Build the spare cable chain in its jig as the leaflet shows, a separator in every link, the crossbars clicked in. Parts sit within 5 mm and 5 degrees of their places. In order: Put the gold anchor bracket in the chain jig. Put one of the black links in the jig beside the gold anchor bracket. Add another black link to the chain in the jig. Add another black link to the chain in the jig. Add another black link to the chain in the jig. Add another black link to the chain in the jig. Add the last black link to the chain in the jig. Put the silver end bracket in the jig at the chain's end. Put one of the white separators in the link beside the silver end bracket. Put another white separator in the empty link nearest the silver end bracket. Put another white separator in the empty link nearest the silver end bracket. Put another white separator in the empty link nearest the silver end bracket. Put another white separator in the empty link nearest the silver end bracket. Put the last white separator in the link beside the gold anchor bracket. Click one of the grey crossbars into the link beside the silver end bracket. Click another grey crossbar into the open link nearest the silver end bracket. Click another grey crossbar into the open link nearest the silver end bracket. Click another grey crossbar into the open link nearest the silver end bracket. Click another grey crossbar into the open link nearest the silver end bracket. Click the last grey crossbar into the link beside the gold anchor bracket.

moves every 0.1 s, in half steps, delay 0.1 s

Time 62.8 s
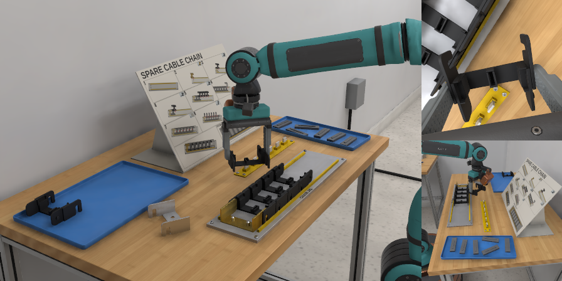C522 R523645583502599490402500478093

R632498537502600498500
R631500530502588500500
R625504523502572500500
R598510513502548499500
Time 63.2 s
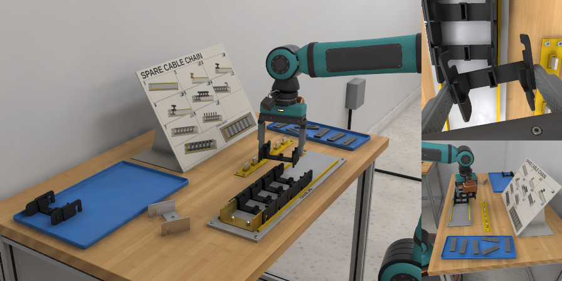C522 R545645589496599490407500536093

R565516507501526497500
R533514503
hold
hold
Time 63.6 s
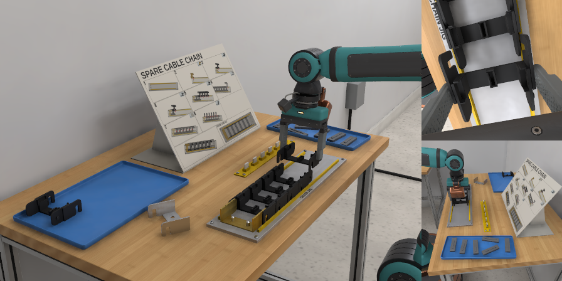C522 R559648591494599491417500556093

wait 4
R499498498
hold
hold
hold
R500500500
R497504499
R499516498
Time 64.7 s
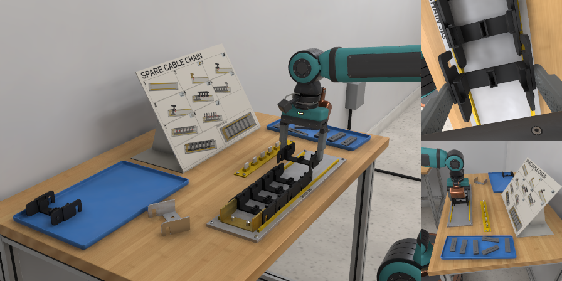C522 R559648591495599491417500556093

R499528498
R502538499
R500542500
R500538500
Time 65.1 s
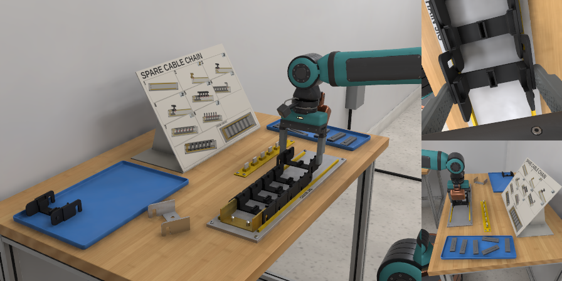C522 R558652591495599491417501556093

R500530500
R502518499501500502500
hold
hold
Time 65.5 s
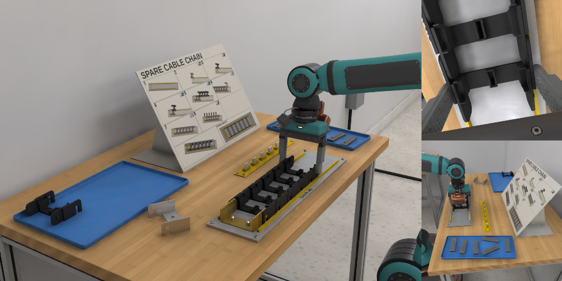C522 R558658591494599491417500556093

hold
R500504500500500500510
R500504500500500500508
hold
hold
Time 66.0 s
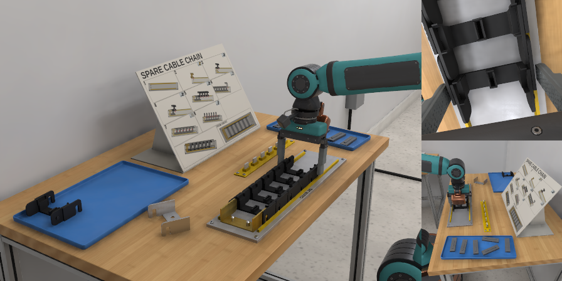C522 R558658591495599491417501556102

R502492499
R502480499
R502464499
R500448500
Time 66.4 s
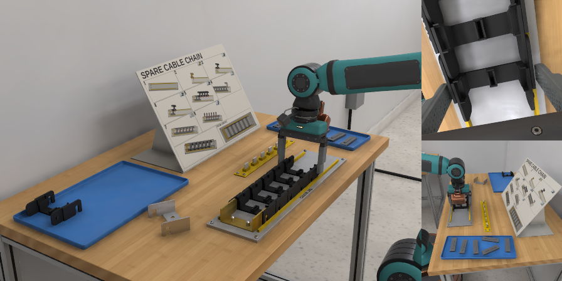C522 R558657591495599491417501556101

R483444492
R450446483
R416460472
R390476465502498499500
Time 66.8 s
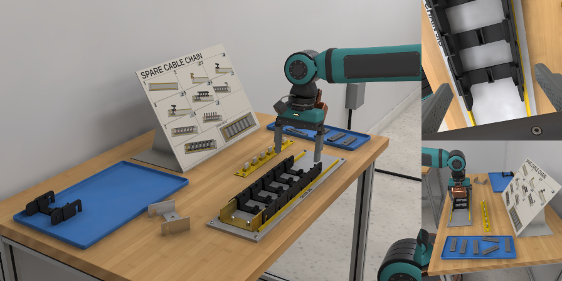C522 R554648590494599491417500556101

R377490460
R371498459502498499500
R369500457
R370500459503500501500
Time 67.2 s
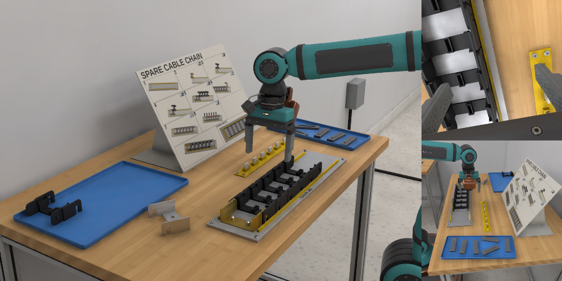C522 R533646584496600493416500555101

R372498458
R372498458503500501500
R372498458
R372500458500498500500
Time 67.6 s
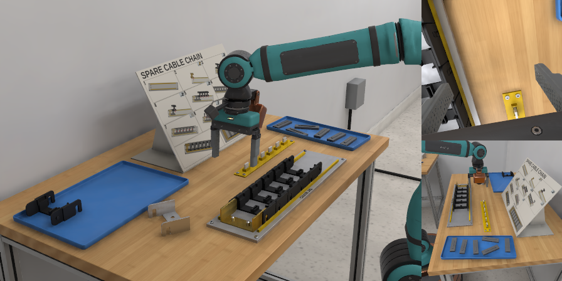C522 R511646577496600495416500555101

R372500458500498500500
R373500459502498499500
R371498459
R374498460
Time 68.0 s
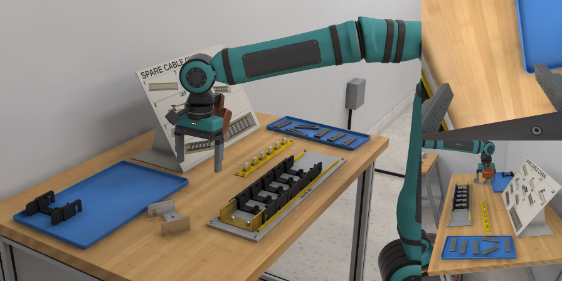C522 R489646570498600496416500554101

R374498459503500501500
R374498460
R374498459
R374498459500498500500
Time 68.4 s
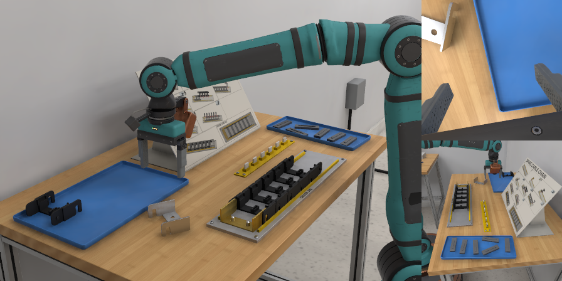C522 R467646563498600497416500554101

R375498461502498499500
R374498459
R373498460503500501500
R374496461503500501500
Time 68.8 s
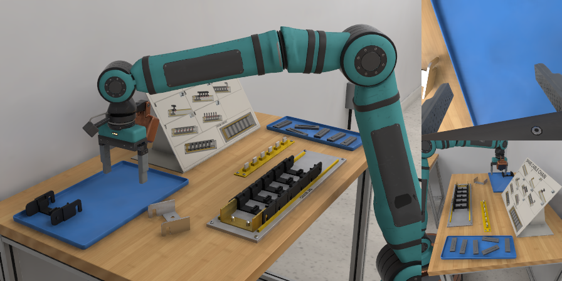C522 R445646556499600498415500553101

R376496460
R376498460
R377502461500500500500
R381510461
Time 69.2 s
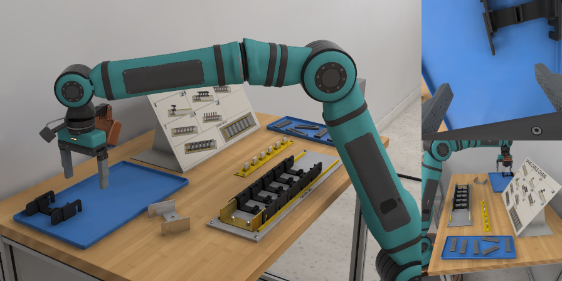C522 R424646549500600500415500553101

R402520467
R434528478501500502500
R468524490
hold
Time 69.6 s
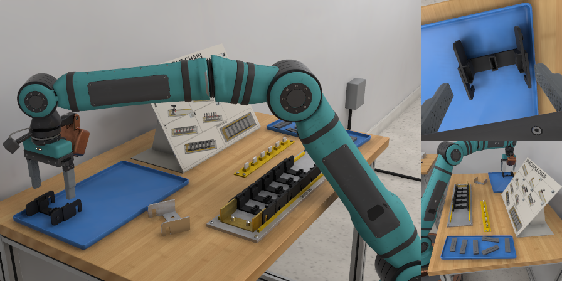C522 R407650544500600500415500553101

hold
R502498499
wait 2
R503510501
R504522500
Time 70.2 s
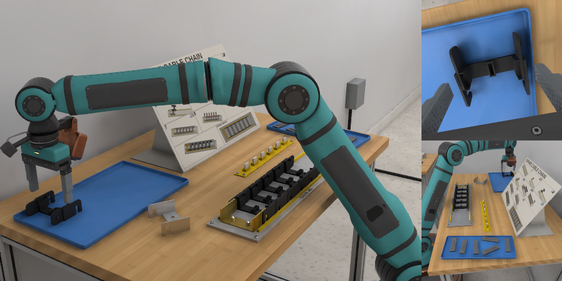C522 R407651544500600500415500553101

R504536500
R503538501
R503530501
R503516501500500500482
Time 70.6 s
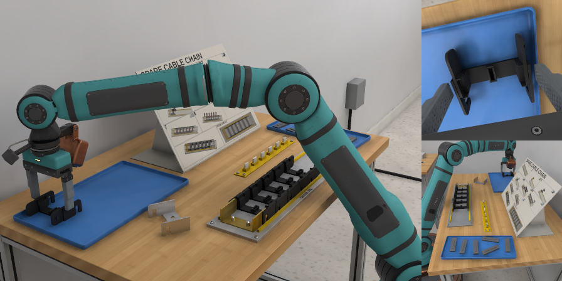C522 R407656544500600500415500553101

hold
hold
hold
R503496501
R503486501
